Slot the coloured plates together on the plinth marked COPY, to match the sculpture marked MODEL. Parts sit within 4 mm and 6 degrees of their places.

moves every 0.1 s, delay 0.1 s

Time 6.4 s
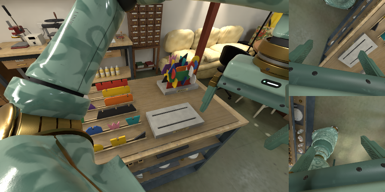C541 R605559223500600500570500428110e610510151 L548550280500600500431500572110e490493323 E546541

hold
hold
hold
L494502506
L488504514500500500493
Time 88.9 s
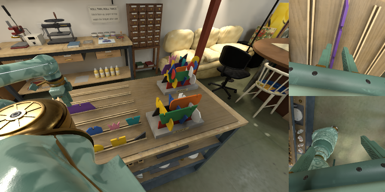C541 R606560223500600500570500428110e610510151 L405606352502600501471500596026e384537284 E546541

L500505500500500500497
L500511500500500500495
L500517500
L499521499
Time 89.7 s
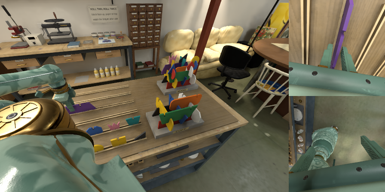C541 R606560223500600500570500428110e610510151 L405617352502600501471500596021e384541285 E546541

hold
L499500499500500500479
hold
hold
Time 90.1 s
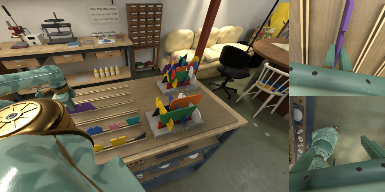C541 R606560223500600500570500428110e610510151 L405617352502600501471500596005e384541285 E546541

hold
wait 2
L500491500
L501481500
L504470500
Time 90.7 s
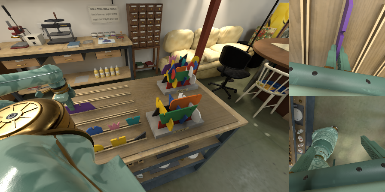C541 R606560223500600500570500428110e610510151 L405614352502600501471500596006e384540285 E546541

L510462500500501500500e500486498
L523460501500506500500e502486504
L538464501499513500500e504487512
L550474502499524500500e506493521
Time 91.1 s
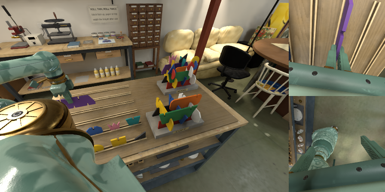C541 R606560223500600500570500428110e610510151 L412598352501600501477499597006e385533286 E546541

L556484502499533500500e508499528
L557490502499539500500e509505531
L555492501499542499500e512506533
L555491501500544499500e515507535
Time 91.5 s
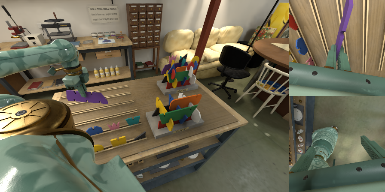C541 R606560223500600500570500428110e610510151 L435592353500600500527500596006e389534299 E546541

L554491501500544500500e519508538
L554491501500543500500e523510540
L555491502500543499500
L554491502499543499500
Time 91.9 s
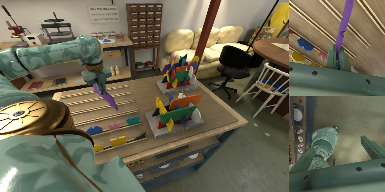C541 R606560223500600500570500428110e610510151 L458588353500600500581500559006e399538317 E546541

L554491501500543500500
L554491501500543500500
L553491501500543499500
L554490501500544499500
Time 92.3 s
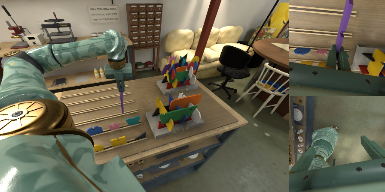C541 R606560223500600500570500428110e610510151 L481584354499600499600501498006e417540333 E546541

L554490500500544499500
L553491500500543499500
L553491500500542499500
L554491501500541499500
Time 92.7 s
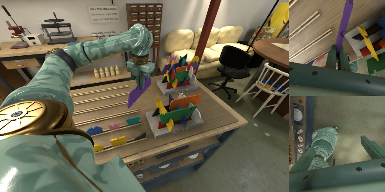C541 R606560223500600500570500428110e610510151 L505580354500600500577500437006e439543343 E546541

L556491501500539499500
L556491501501530499500
L551494501501520499500
L540504501500512499500
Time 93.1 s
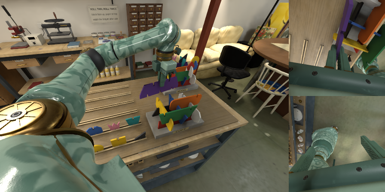C541 R606560223500600500570500428110e610510151 L528576354500600500536500407006e463544346 E546541

L527514501500505499500
L513517501e510509499
L503515500e500506500
L499508500e498505500
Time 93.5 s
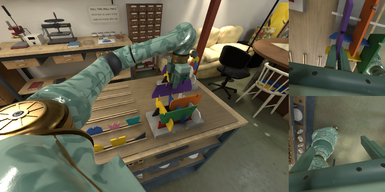C541 R606560223500600500570500428110e610510151 L539580355500600500528500404006e470546345 E546541

hold
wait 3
L499500500
hold
hold
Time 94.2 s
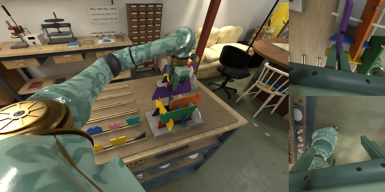C541 R606560223500600500570500428110e610510151 L539582355500600500529500404006e470548345 E546541

L499499500
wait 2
L500500500
L500502500
L500504500
L500505500
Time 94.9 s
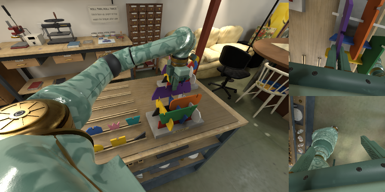C541 R606560223500600500570500428110e610510151 L539583355500600500529500404006e470548345 E546541

L500505500
L500504500
L499504499
L499505499
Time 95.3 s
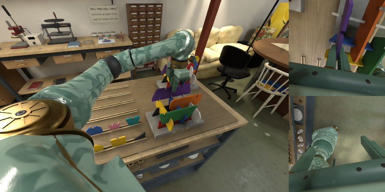C541 R606560223500600500570500428110e610510151 L539585355500600500529500404006e470550345 E546541

L499505500
L500504500
L500504500
L500505499
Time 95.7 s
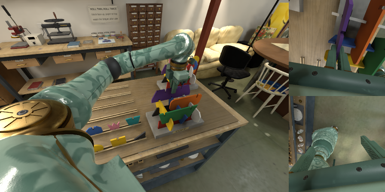C541 R606560223500600500570500428110e610510151 L539588355501600500529500404006e469551345 E546541

L499505499
L499505500
L500505500
L500505500
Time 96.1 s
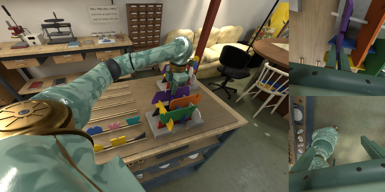C541 R606560223500600500570500428110e610510151 L539590355501600500529500404006e469553345 E546541

L499504500
L499504500
L500504499
L500502499
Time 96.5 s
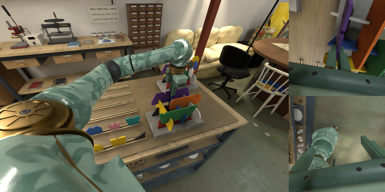C541 R606560223500600500570500428110e610510151 L539592355501600500529500404006e469554345 E546541

hold
hold
L500501500500500500520
L500500500
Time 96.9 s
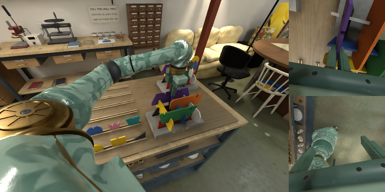C541 R606560223500600500570500428110e610510151 L539592355501600500529500404007e469554345 E546541

hold
hold
hold
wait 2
L499492500
